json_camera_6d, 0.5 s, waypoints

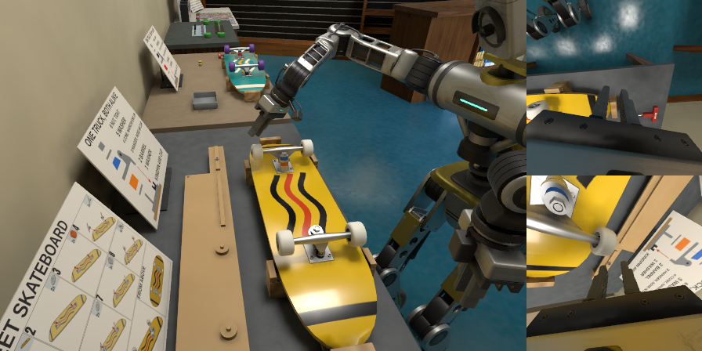R -24 -133 1025, -56 69 46, -52 14 -85, 24. L 315 181 521, 1 83 55, -15 55 -82, 19. Base. Camera 645, -1 -83 -56
{"right": {"position": [-0.024, -0.133, 1.025], "rotation": [0.648, 0.709, -0.278, -0.516, 0.140, -0.845], "gripper": 0.024}, "left": {"position": [0.315, 0.181, 0.521], "rotation": [0.988, 0.076, -0.132, -0.152, 0.548, -0.823], "gripper": 0.019}, "base": [0.000, 0.000, 0.000]}

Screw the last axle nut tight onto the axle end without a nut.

{"right": {"position": [-0.100, -0.160, 1.097], "rotation": [0.728, 0.529, 0.436, 0.147, 0.500, -0.853], "gripper": 0.024}, "left": {"position": [0.315, 0.181, 0.522], "rotation": [0.988, 0.076, -0.132, -0.152, 0.548, -0.823], "gripper": 0.019}, "base": [0.000, 0.000, 0.000]}
